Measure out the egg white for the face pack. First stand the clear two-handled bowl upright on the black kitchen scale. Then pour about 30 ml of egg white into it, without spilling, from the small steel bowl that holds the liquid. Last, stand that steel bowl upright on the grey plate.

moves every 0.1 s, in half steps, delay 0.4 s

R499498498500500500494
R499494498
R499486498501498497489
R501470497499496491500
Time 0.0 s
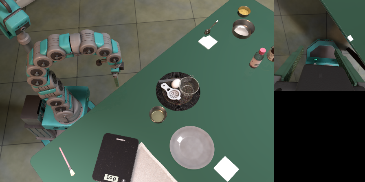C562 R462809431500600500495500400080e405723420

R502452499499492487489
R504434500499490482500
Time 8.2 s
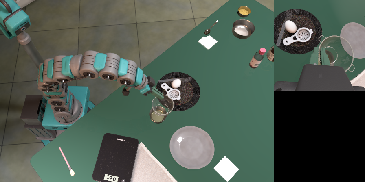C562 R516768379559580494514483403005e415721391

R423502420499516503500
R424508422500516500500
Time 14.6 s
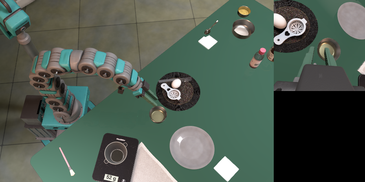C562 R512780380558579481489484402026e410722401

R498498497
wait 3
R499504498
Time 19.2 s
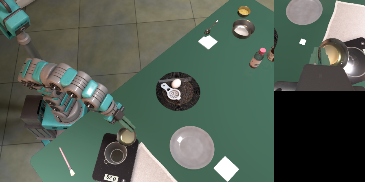C562 R484766341555579472444509417005e393719387

hold
hold
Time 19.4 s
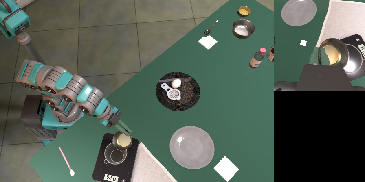C562 R481765337555579472441513420005e390719385

hold
hold
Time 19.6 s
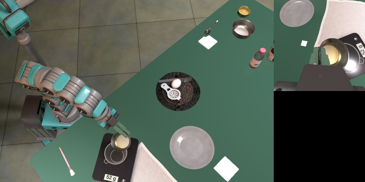C562 R480765336555579472440514422005e389719384

hold
R501500502
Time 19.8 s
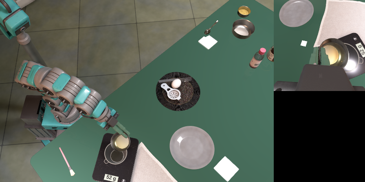C562 R480765336555579472439514422005e389719384

hold
hold
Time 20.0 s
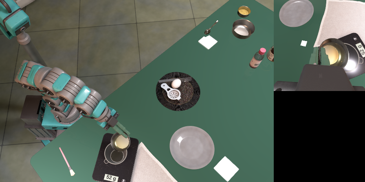C562 R480765336555579472439514422005e389719384

hold
R499498498503502498500
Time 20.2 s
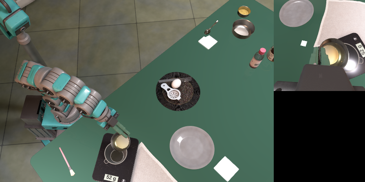C562 R480765336555579472439514422005e389719384

R501496497507502496500
R500494496511504491500
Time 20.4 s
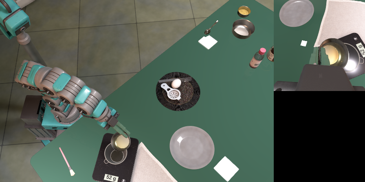C562 R480765336555579472439514422005e389719384

R500492496515506486500
R499490494519506484500
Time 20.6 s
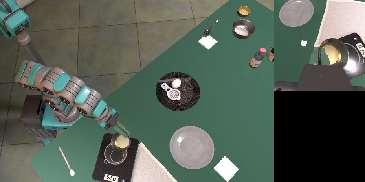C562 R480765336555579472439514422005e389719384

R500490493520506483500
R500490493517506485500
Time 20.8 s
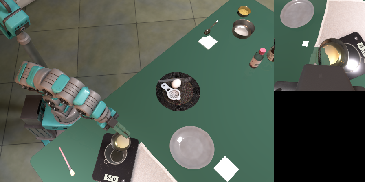C562 R480765336556579473439517423005e389719383

R499490494513506487500
R498492497512504488500
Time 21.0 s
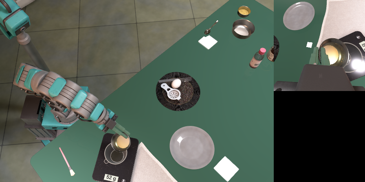C562 R480764335559577477438524425005e387720381

R497494495510504489500
R497494495511504491500
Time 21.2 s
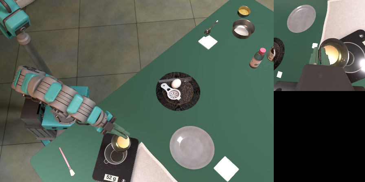C562 R480763334564575482439536430005e384721377

R497494495511504491500
R499496494510504489500
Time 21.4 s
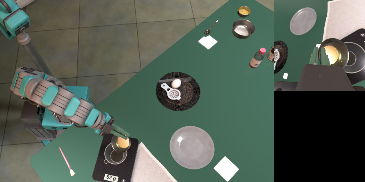C562 R480762333567573484439542433005e382722375

R497496495510504489500
R498494497510504489500
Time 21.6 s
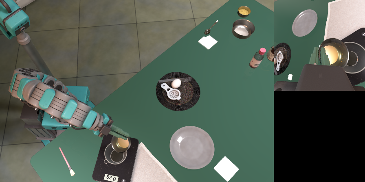C562 R480761333570570486440547436005e380723374

R497492495510504489500
R499494494510504489500
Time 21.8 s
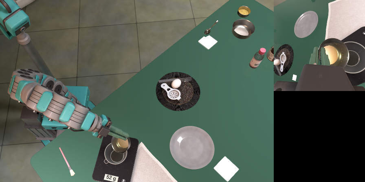C562 R479761332572568488441552439005e379724372

R498494492510504489500
R496494493510504489500
